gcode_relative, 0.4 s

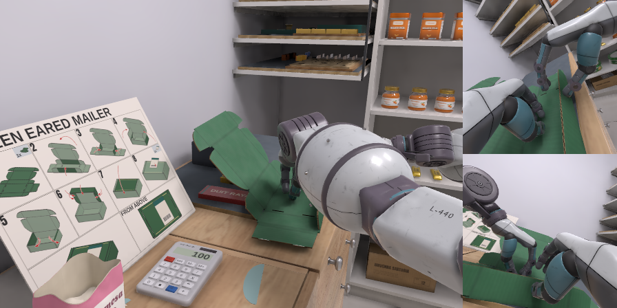R 581 -24 80, 64 24 -73, 76 -13 63, 32, tips 21 29 153, 30 81 155, 5 81 155. L 643 31 38, 13 -22 -97, -44 86 -26, 8, tips 19 -46 152, 30 -74 155, 6 -74 154. Base. Camera 404 890 422, 41 -86 -31, -90 -43 1

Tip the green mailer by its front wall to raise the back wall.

T1 G91 G1 X13.5 Y1.1 Z-6.7 A0.7 B-6.6 C-1.9 S23.9
T1 M100 (thumb) 0.4 2.6 -0.2
T2 G91 G1 X0.0 Y0.0 Z0.0 A0.0 B0.0 C0.0 S28.8
T2 M100 (thumb) 1.8 3.3 0.2
